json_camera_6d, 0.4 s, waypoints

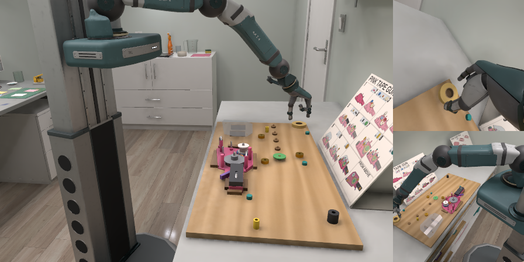R 426 -64 1331, 4 93 36, 97 -13 23, 44, tips 15 7 125, 15 87 126, 6 43 74. Base. Camera 493, -3 -93 -36
{"arm": {"position": [0.426, -0.064, 1.331], "rotation": [-0.259, -0.335, 0.906, 0.965, -0.126, 0.229], "gripper": 0.044, "thumb": [0.015, 0.007, 0.125], "index": [0.015, 0.087, 0.126], "middle": [0.006, 0.043, 0.074]}, "base": [0.000, 0.000, 0.000]}

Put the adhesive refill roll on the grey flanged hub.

{"arm": {"position": [0.428, -0.034, 1.341], "rotation": [-0.255, -0.333, 0.908, 0.966, -0.125, 0.226], "gripper": 0.044, "thumb": [0.015, 0.007, 0.125], "index": [0.015, 0.088, 0.125], "middle": [0.006, 0.043, 0.074]}, "base": [0.000, 0.000, 0.000]}
